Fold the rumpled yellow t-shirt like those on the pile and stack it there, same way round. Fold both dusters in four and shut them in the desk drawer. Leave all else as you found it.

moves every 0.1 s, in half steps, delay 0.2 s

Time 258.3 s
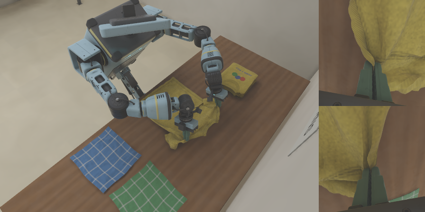C553 R547766393511594467574470440002e464719411 L600766450531594489433530568002e574708532

R513530489516500492500 L513530487490500516500
R508534492514500491500 L508532494490500514500
R500536498512500493500 L502536500491500512500
R495534503512500495500 L497536503493500511500
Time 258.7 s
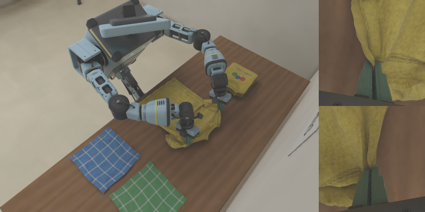C553 R550773391517596478572473436002e465723412 L603772448521596483430527566002e574713532

R495530505509500496500 L495528505496500509500
R498520501507500496516 L497520503496500507516
R502510499 L502510499
R505502495 L505502495
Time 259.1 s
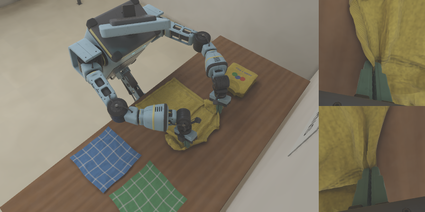C553 R549780391520597486571475434017e462727411 L603779449513597479428524565014e575718534

hold
hold
L500500500
hold
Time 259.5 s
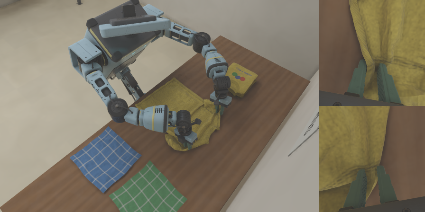C553 R550780391520597486571475434018e463727411 L603779448513597479428524565018e575718533

hold
R513498487495500495500 L513498487495500495500
R524492477490500489505 L524492477490498489505
R523472481489494487500 L522474479486490488500
R515450487489486487508 L515452487484484488512
R505436497490482489500e476472480 L507436498486480490500e509460521
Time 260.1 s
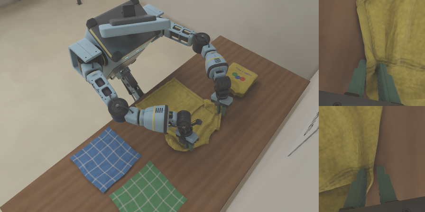C553 R553778388525595481570469435023e463727411 L606778445518595474428531562023e574717533

R497434503492478492503 L499432504489476495503
R488444505490472500500 L495444511491472502500
R482460506490470508503 L494460517492470508500
R482466508489468510500 L493466519491468510500
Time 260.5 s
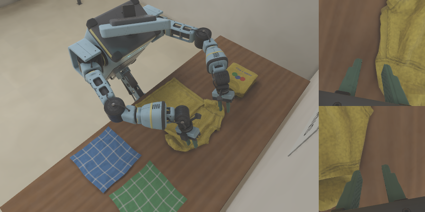C553 R554765387535591479576459449033e458721408 L607764445528591469421540546033e577709537

R482466508487468509503 L493466519491468510505
R480466505487468509500 L491464518493470511500
R478466505487468511500 L491466518493470511503
R480466505487468511500 L493468519491468510500
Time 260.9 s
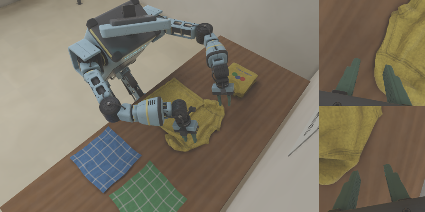C553 R550757389534592479588462473039e455717406 L606756449529591470410536523038e578705542

R480466505487468509505 L493466519491468510503
R480466507489468510500 L493466519493468511500
R480466505489468510503 L491466518493468511503
R480466505487468509500e487472495 L491464518491468510500
